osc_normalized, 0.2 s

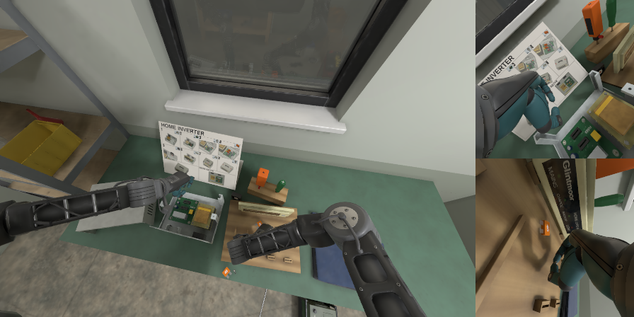R 312 -128 27, -16 -65 -75, 97 -24 0, 0, tips 18 35 107, 19 54 108, 7 43 67, -10 42 60. L 416 276 172, 0 1 -100, -94 35 0, 6, tips 18 -32 106, 18 -62 108, 7 -43 74, -10 -40 66. Base. Head 11 59. Camera 227 13 825, 51 10 -86, 20 -98 0

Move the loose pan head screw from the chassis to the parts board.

[0.001, 0.000, -0.026, 0.000, 0.000, 0.000, 1.00, 0.000, 0.000, 0.000, 0.000, 0.000, 0.000, 0.000, 0.000, 0.000, 0.000, 0.000, 0.000, 0.000, 0.000, 0.000, 0.000, 0.000, 0.000, 0.88, 0.000, 0.000, 0.000, 0.000, 0.000, 0.000, 0.000, 0.000, 0.000, 0.000, 0.000, 0.000, 0.000, 0.000, 0.000, 0.000, 0.000]
